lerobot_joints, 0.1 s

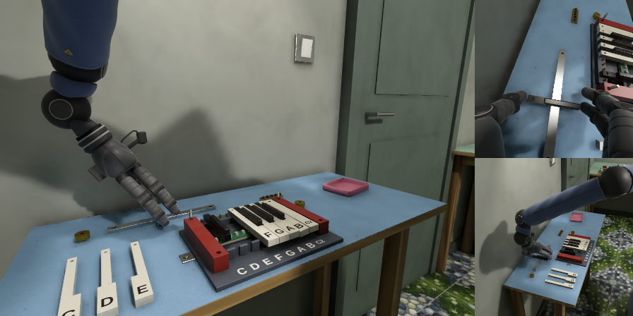R joints 100 15 123 71 56 53 71, 607 -794 833, -55 -4 -84, -26 96 13, 100, tips 0 -62 177, 15 60 178, -15 61 178. Torso joints 666. Base. Camera 608 -241 1047, -33 -92 -20, -94 34 -1
{"j1.pos": 100.0, "j2.pos": 15.4, "j3.pos": 122.8, "j4.pos": 71.1, "j5.pos": 55.5, "j6.pos": 53.0, "j7.pos": 71.1, "grip.pos": 65, "thumb_x.pos": 0.0, "thumb_y.pos": -61.5, "thumb_z.pos": 177.0, "index_x.pos": 15.2, "index_y.pos": 60.3, "index_z.pos": 178.2, "middle_x.pos": -15.2, "middle_y.pos": 61.1, "middle_z.pos": 178.2, "t1.pos": 665.9, "forward.pos": 0.0, "left.pos": 0.0, "turn_left.pos": 0.0}

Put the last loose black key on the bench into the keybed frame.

{"j1.pos": 99.8, "j2.pos": 15.5, "j3.pos": 122.9, "j4.pos": 70.9, "j5.pos": 55.4, "j6.pos": 52.8, "j7.pos": 71.1, "grip.pos": 53, "thumb_x.pos": 0.0, "thumb_y.pos": -53.3, "thumb_z.pos": 177.0, "index_x.pos": 15.2, "index_y.pos": 48.3, "index_z.pos": 178.2, "middle_x.pos": -15.2, "middle_y.pos": 49.1, "middle_z.pos": 178.2, "t1.pos": 666.0, "forward.pos": 0.0, "left.pos": 0.1, "turn_left.pos": 0.0}
